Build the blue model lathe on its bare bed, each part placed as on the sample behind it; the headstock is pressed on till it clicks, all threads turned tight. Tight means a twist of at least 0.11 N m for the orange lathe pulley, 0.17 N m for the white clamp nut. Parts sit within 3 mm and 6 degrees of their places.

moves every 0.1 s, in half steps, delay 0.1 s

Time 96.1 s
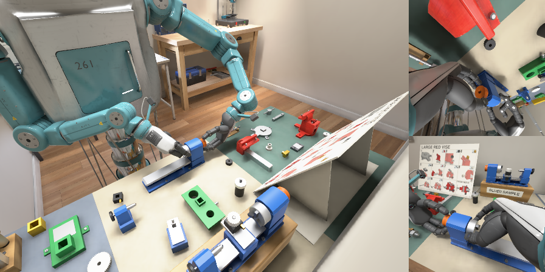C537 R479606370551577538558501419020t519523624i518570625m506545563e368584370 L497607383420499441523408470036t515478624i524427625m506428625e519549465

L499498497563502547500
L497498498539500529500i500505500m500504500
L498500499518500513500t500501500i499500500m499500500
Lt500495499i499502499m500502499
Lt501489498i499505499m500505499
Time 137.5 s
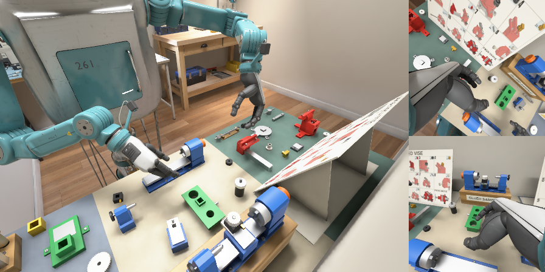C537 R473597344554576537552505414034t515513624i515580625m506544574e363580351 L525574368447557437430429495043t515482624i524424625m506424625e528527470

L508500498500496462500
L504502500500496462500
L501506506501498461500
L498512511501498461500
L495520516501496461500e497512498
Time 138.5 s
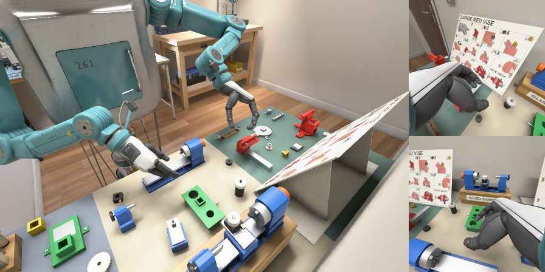C537 R473597344554576537552505414034t515513624i515580625m506544574e363580351 L524586375501577436401492489043t515482624i524424625m506424625e525536469

L491522514501498484500
hold
L499504502
L500500500500500500500
hold
hold
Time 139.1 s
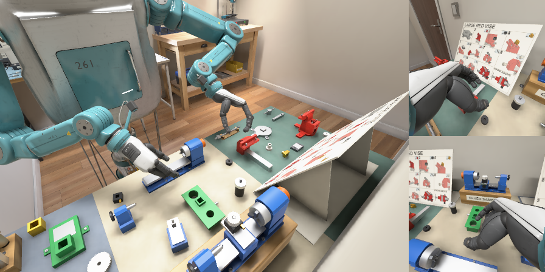C537 R473597344554576537552505414034t515513624i515581625m506544574e363580351 L523589377507577436401500488043t515482624i524424625m506424625e523539469

Ri500501500m500500501
Rt500494501i501508501m499501512
Rt500485501i503517501m498514535
Rt500479499i505521499m498537546
Rt500482498i505516498m499557536
Rt500489498m500542517
Ri501503499m500526502
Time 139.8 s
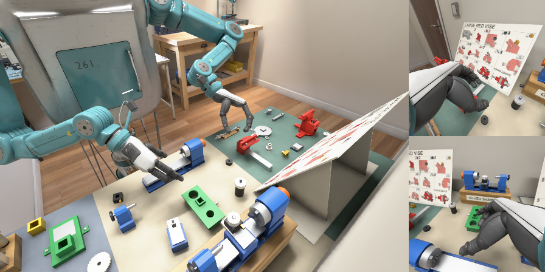C537 R473597344554576537552505414091t515491624i521604625m504588625e363580351 L523589377507577436401500488043t515482624i524424625m506424625e523539469

Rm500512499
hold
R499500497t500507502i500497501m500497500
R499500487502502501500t500509501i500495500m500495500
R496500472503504499500i500496500m500495500
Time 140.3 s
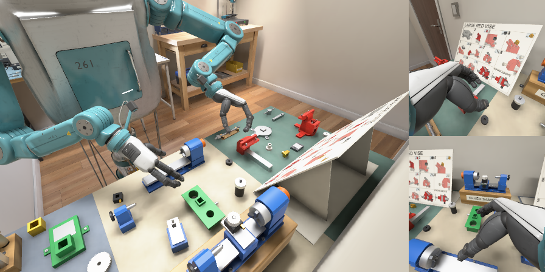C537 R473597344554576537551505414096t515491624i521602625m504603625e363580351 L523589377507577436401500488043t515482624i524424625m506424625e523539469

R494500446504506500500t500503500m500496500
R489500420504508500500
R486498402506510501500
R485500392506510501500t500503500i500507498
R485506389506512501500t500513501i500501500m500496500
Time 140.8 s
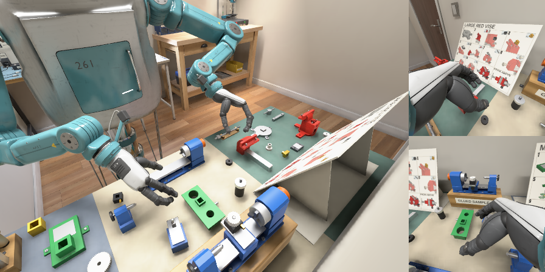C537 R470597325556575536546509411085t515496624i521595627m504598625e362576342 L523589377507577436401500488043t515482624i524424625m506424625e523539469

R486516394506512501500t500499500i500503498m500499500
R491534409506510501500t500496500
R499548431503508502500
R506544464i501504498m500501500
R513530494i501504498
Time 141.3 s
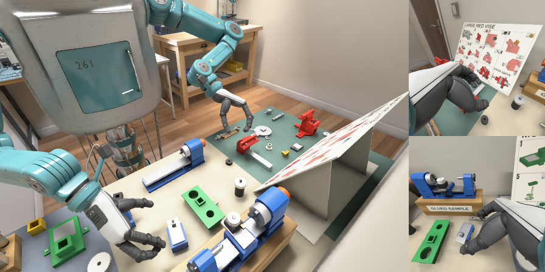C537 R469605302557574535538515409084t515497625i521595627m504596625e364573336 L523589377507577436401500488043t515482624i524424625m506424625e523539469

R511516505
Rt500510501i500502499m500496500
Rt501523501i500493501m500492500
R499500502t502534499i499485502m500488500
Rt500490499i500507498m500504500e496498495
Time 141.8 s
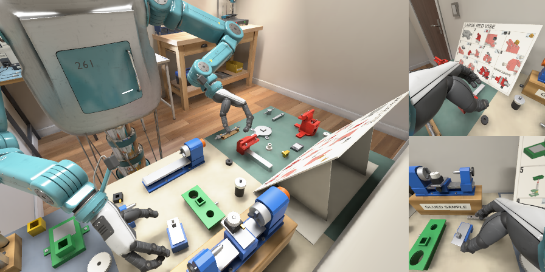C537 R470607302558574535538514408063t515512626i521588629m504591625e365573337 L523589377507577436401500488043t515482624i524424625m506424625e523539469

Ri501514497
Ri501514497
Ri500509497
R503502502
R508510505
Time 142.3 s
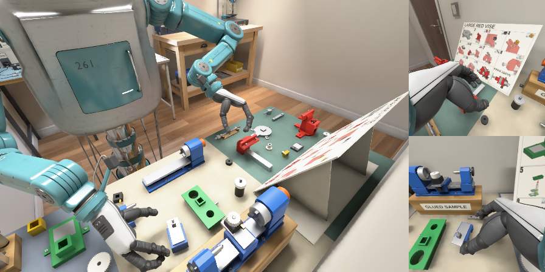C537 R470607303558574535538514408084t515497625i521595627m504597625e365573336 L523589377507577436401500488043t515482624i524424625m506424625e523539469

R515518510501500498500
R520528513i501504498
R524532515i501504498
R524532515i501504498
R522526514t500503500i500504498m500495500
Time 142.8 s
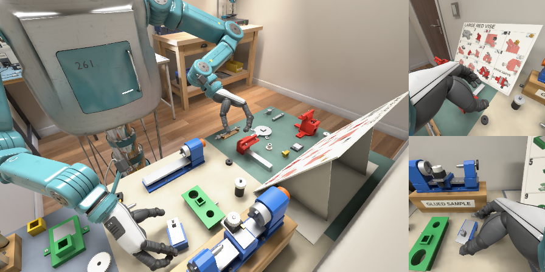C537 R475614306558573535538514409084t515497625i521595627m504597625e370574339 L523589377507577436401500488043t515482624i524424625m506424625e523539469

R517520511i500504498
R510514506t500503500i500504498m500495500
Rt500503499i500504498m500495500
Ri500504498m500495500
Rt500503500i500509498m500495500
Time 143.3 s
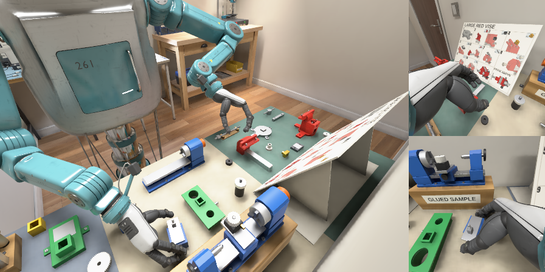C537 R478617307558573535538514408076t515501624i521595627m504590625e373575341 L523589377507577436401500488043t515482624i524424625m506424625e523539469

Rt500506500m499500500
Rt500506500m500501500
Rt499500500m500499500
Rt500512500i500494501m500494499
Rt501526498i500484503m500488499
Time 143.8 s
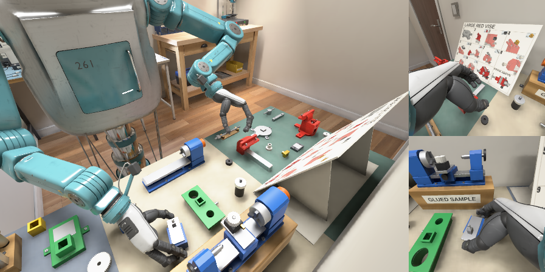C537 R478617307558573535538514408073t515506624i521599626m504588625e373575341 L523589377507577436401500488043t515482624i524424625m506424625e523539469

Rt502537494i499478503m500486498
Rt502533494i500485501m500484498
Rt502535493i500486500m501481497
hold
Ri499487500
Ri499488500
hold
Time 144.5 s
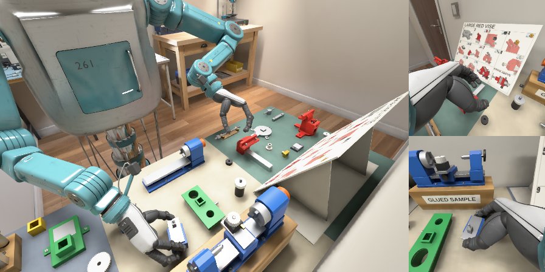C537 R478617307558573535538514408063t516509625i521588629m504587625e373575341 L523589377507577436401500488043t515482624i524424625m506424625e523539469

hold
R502488501
R500472500
R495444504
R486422510500498500500
R478406519500494500500
R471400524500492500500e468488475
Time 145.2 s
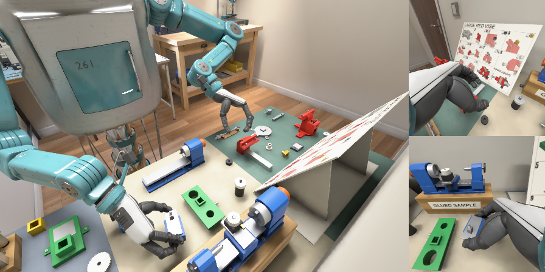C537 R476605309558574536538514409063t516509625i521588629m504587625e369574339 L523589377507577436401500488043t515482624i524424625m506424625e523539469

R463400533500492500500e464488475
R453410541500490500500
R440438554500488500500
R426468565500484500500
R419490572502484501500
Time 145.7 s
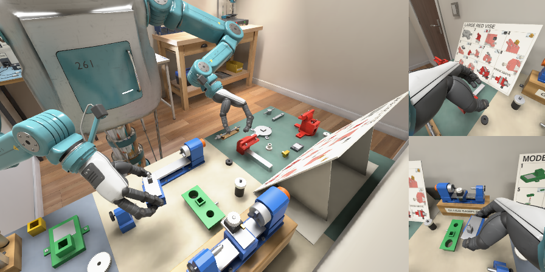C537 R463584320554574540546514412063t516509625i521588629m504587625e356573336 L523589377507577436401500488043t515482624i524424625m506424625e523539469

R420506570502484501500
R430538562501484498500
R441570553501486498500t500536492m500483497
R453590541502490501500
R465598533502492501500
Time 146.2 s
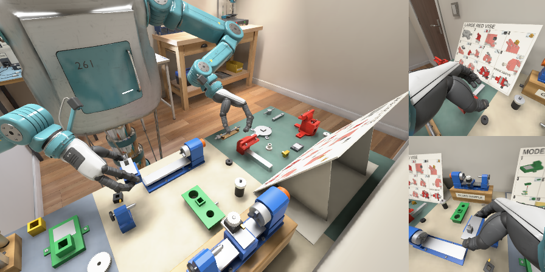C537 R445593336549574547557514419063t515509625i521588629m504587625e335573345 L523589377507577436401500488043t515482624i524424625m506424625e523539469

R474596526e465498530
R479584522500496500500
R492556521
R507526519
R511508512
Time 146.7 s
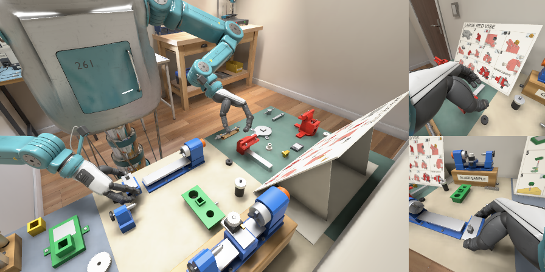C537 R440613343547573549560514421063t514509625i521588629m503587625e331574351 L523589377507577436401500488043t515482624i524424625m506424625e523539469

hold
hold
R498498499
hold
R500498500500498500500
R503498502499496497500
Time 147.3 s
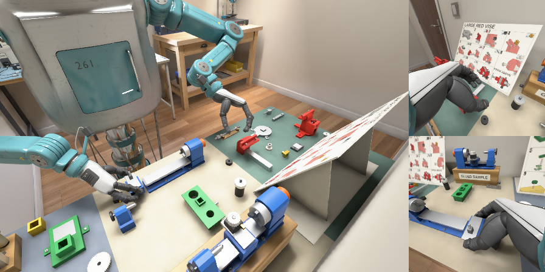C537 R441613344547574549560514421063t514509625i521588629m503587625e332574351 L523589377507577436401500488043t515482624i524424625m506424625e523539469

R504498505
R506498506t503536493m501483497
R507498507
R508498505
R508500505
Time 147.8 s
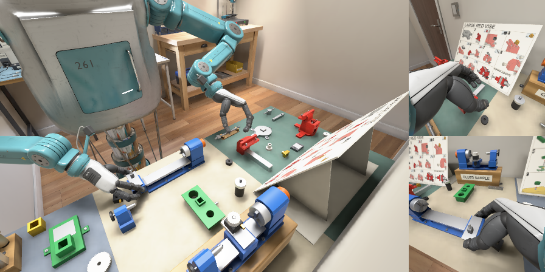C537 R443613345547573549561513422063t515509625i521588629m504587625e333575352 L523589377507577436401500488043t515482624i524424625m506424625e523539469

R507500507
R509498508
R509498508
R508500505
R507500504
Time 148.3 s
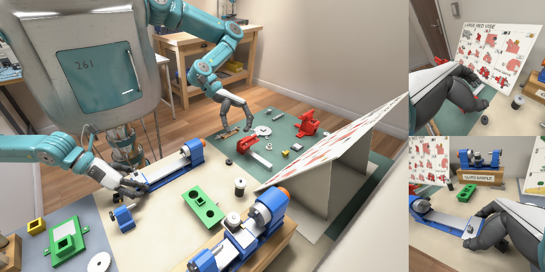C537 R445613347547573549561513422063t515509625i521588629m504587625e335576353 L523589377507577436401500488043t515482624i524424625m506424625e523539469

hold
hold
hold
R509498508
R521498516
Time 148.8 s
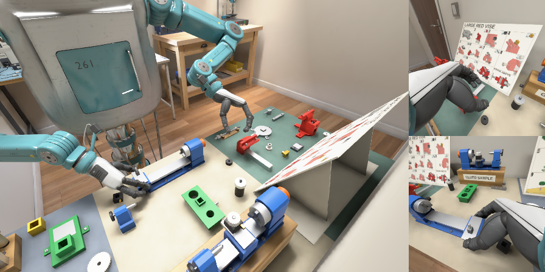C537 R446613348547573549561513422063t515509625i521588629m504587625e336577354 L523589377507577436401500488043t515482624i524424625m506424625e523539469

R533500526
R542500531
R544498535
R545498533
R544498535
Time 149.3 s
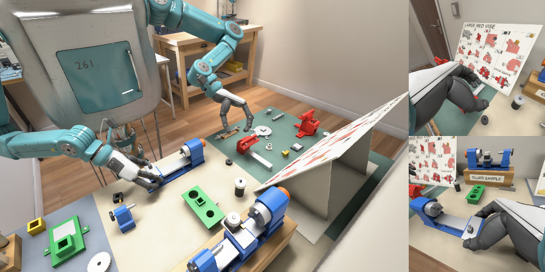C537 R456613355547573549561513422063t515509625i521588629m504587625e346581360 L523589377507577436401500488043t515482624i524424625m506424625e523539469

R544500535
R541498533
R539498529
R531498522
R521498516
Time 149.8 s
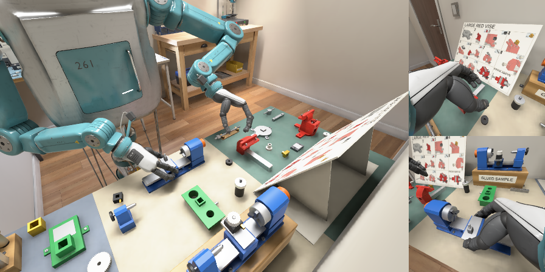C537 R467613363547573550561513422063t514509625i521587629m504587625e356584366 L523589377507577436401500488043t515482624i524424625m506424625e523539469

R512500510
R511500509
hold
hold
hold
Rt503528496i499492501m501487499
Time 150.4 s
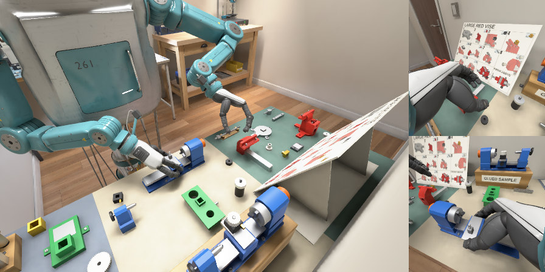C537 R469613365547573549561513422063t514509625i520587629m504587625e358584367 L523589377507577436401500488043t515482624i524424625m506424625e523539469

Rt501509500i500497501m500495500
Rt500499500i500501500m500501500
Rt500499500i500502500m500501500
Rt500499500m500502500
Rt501498500m500502500
Rt501494500i501503500m500506500
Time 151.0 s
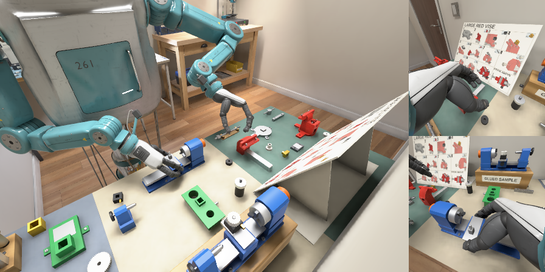C537 R469613365547573549561513422068t513506625i520589628m503590626e359584367 L523589377507577436401500488043t515482624i524424625m506424625e523539469

Rt501490500i501511498
Rt501493500i501513497m501503500
Rt501497500i500511497
Ri500506498
Rt500501500i500504499
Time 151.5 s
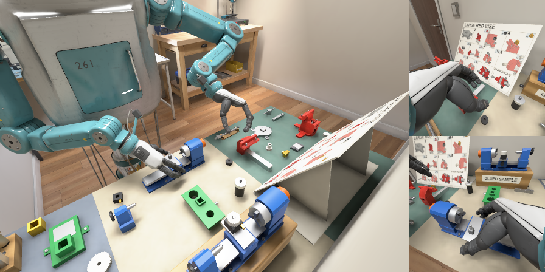C537 R469613365547573549561513422086t515498625i521602625m504595626e359584367 L523589377507577436401500488043t515482624i524424625m506424625e523539469

Ri500503499
Ri500501500
Ri500498501
Ri500496501
Ri500496501
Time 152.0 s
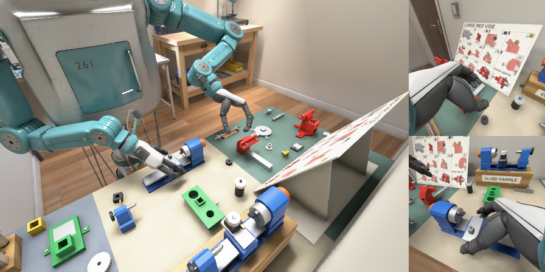C537 R469613365547573549561513422084t515499625i521601626m504595626e359584367 L523589377507577436401500488043t515482624i524424625m506424625e523539469

Ri500496500
R498500499i500496500
R494494494i500496500e493498481
R489484488e488496471
R479472477e481492467
R468462464498500499500
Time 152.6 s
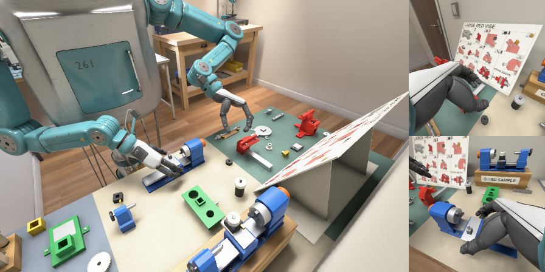C537 R467611363547573549561513422082t515499625i521595626m504595626e356583363 L523589377507577436401500488043t515482624i524424625m506424625e523539469

R455466444496500500500
R448476432493500500500
R450484433493500500500
R456486442
R469490459497500501500
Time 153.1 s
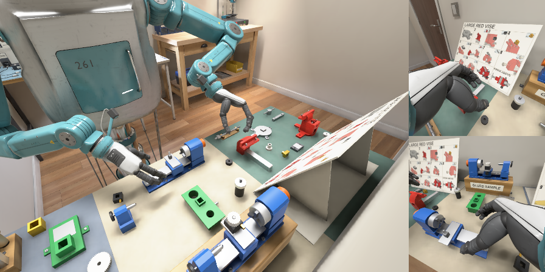C537 R455604348547575546561509421082t515499625i521595626m504595626e345579352 L523589377507577436401500488043t515482624i524424625m506424625e523539469

R481494474497500501500
R491496487
R498498496
hold
hold
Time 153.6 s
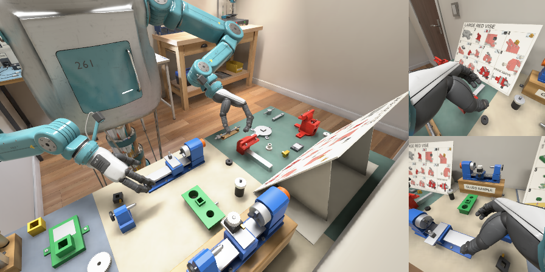C537 R452603343547576545561509421081t515499625i521595626m504595626e342577350 L523589377507577436401500488043t515482624i524424625m506424625e523539469

hold
B500501499
B499508491
R500500500 B497520475
B495534458
B494545445
B493551437
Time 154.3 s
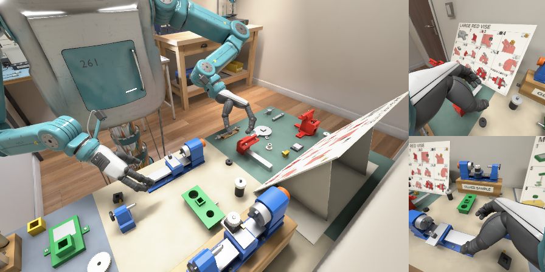C537 R452603346551576541554509416081t515499625i521595626m504595626e344577366 L526589373502577436400500497043t515482624i524424625m506424625e538539464

B493553435
B494551438
B495544446
B496532459
B497518476
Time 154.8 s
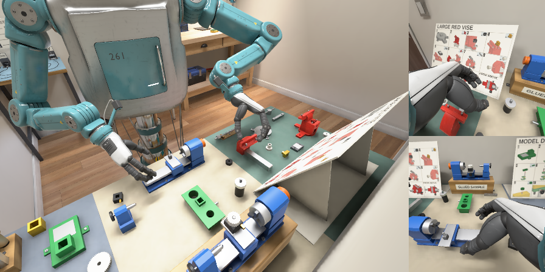C537 R454603355559576528534509406081t515499625i521595626m504595626e352577397 L533589364487577437402499520043t515482624i524424625m506424625e562539451

hold
hold
hold
hold
hold
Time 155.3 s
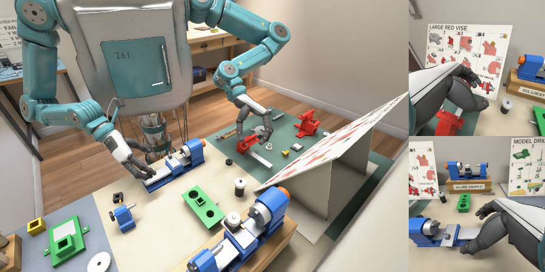C537 R454603355559576527531509405081t515499625i521595626m504595626e353577398 L533589363485577438403500522043t515482624i524424625m506424625e563539450

hold
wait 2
Rt500498500i499502500m500491499
Rt500494499i497506499m500470487
Rt500491499i495509498m501454466
Rt501491499i496508498m502461455
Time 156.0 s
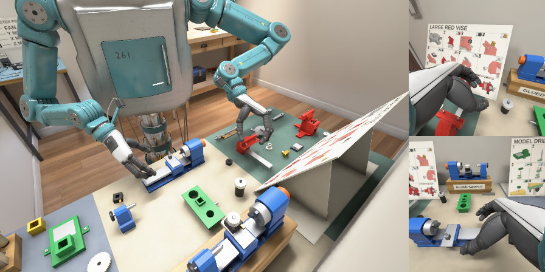C537 R454603355559576527531509405074t515493624i518601625m504563611e353577398 L533589363485577438403500522043t515482624i524424625m506424625e564539450

Rm502481468
Rm501495486
Rm500498493
Rm500500495
R497500497t499509501i499496501m500500496
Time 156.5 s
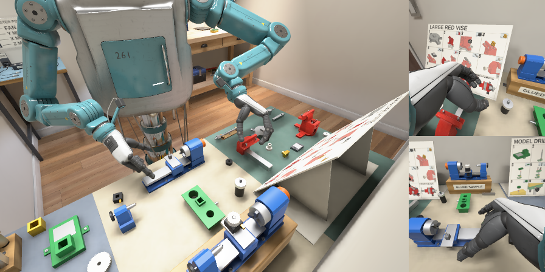C537 R454603355559576527531509405072t516488623i516606624m506543577e353577398 L533589363485577438403500522043t515482624i524424625m506424625e564539450

R487502493t499514502i499490502
R471504483498500500500t500515501i500489501
R449506470497500497500t500512500i500487500
R429508458497500497500t500510500i500489500
R417510449497500497500t500512500i500488500
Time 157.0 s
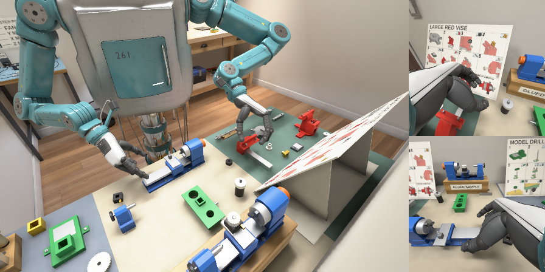C537 R446604351560576525531507405046t515506625i515590625m506543574e344572397 L533589363485577438403500522043t515482624i524424625m506424625e564539450

R410512443495500495500t500512500i500488500
R408512443495500495500t500504500i500493500
R412514446495502497500t500506499i500493499m500500499
R423518452495502497500t500498500i500499500m500500499
R445522463t500502500i500497500m500500501
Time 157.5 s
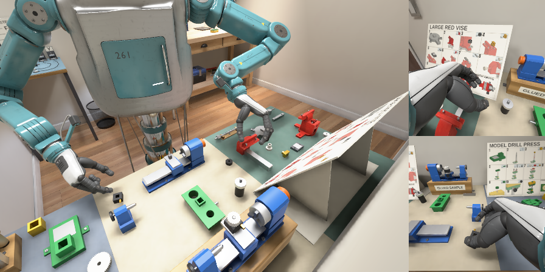C537 R424607336563575522531502405027t515518624i515576625m506544574e327558392 L533589363485577438403500522043t515482624i524424625m506424625e564539450

R480522481t501509499i501490499m500500499
R504518499t500501500i500499500m500500501
R509510504t499500500i500501500
Rt499497501m500500501
Rt500499500
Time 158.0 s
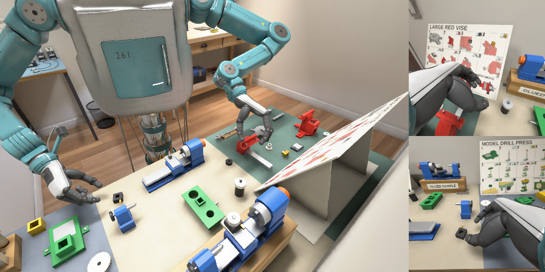C537 R420611333564574521531500405024t515520624i516574625m506543575e327557391 L533589363485577438403500522043t515482624i524424625m506424625e564539450

hold
R502500500
R506506501
R511512505498500500500
R519522506
R525530510
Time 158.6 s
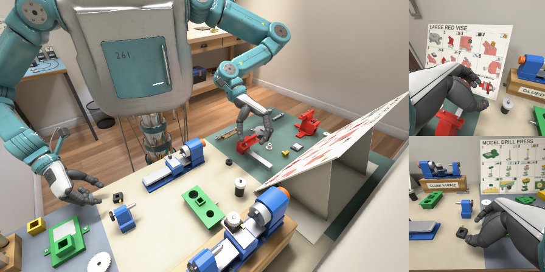C537 R421613334564574520531500405024t515519624i516574625m506543575e329560392 L533589363485577438403500522043t515482624i524424625m506424625e564539450

R527532508
R527532508t500502500
R521526507t500505500i500496500
R517520506t500505500
R509512504t500505500
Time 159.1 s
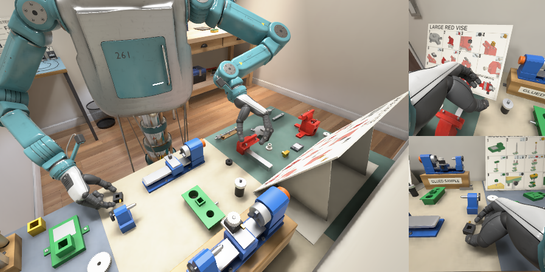C537 R428620336564574520531500405021t515522624i516572625m506543575e336566393 L533589363485577438403500522043t515482624i524424625m506424625e564539450

Rt500504500i500496500
Rt500504500
Rt500504500i500496500
Rt499504500i499496500
Rt499504500
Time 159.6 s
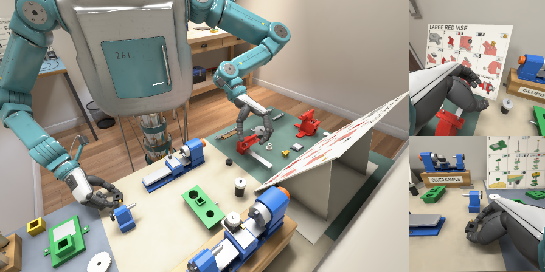C537 R428621336564574520531500405013t516528624i516567625m506543575e336566394 L533589363485577438403500522043t515482624i524424625m506424625e564539450

Rt499502499i500498499m500500499
Rt500509497i501492498m500500497
Rt501515495i502486496
Rt501510498i502491498m500500497
Rt500506499i501494499m500500497
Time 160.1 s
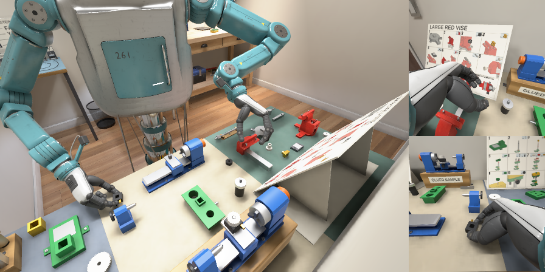C537 R428621336564574520531500405010t516530624i515566625m506544572e336566394 L533589363485577438403500522043t515482624i524424625m506424625e564539450

R500490500m500500497
R502478500m500500497
R514460509500496500500i501493498m500500497
R530448523500492500500
R552448542500486500500t501507498m500500497
